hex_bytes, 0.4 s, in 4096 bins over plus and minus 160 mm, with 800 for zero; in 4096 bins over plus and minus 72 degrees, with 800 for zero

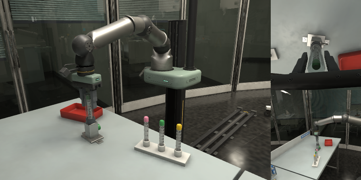R -187 278 729, 0 100 0, -83 0 55, 42. Camera 425, -1 29 96, 100 3 0

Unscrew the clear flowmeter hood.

800809800800800800CD8
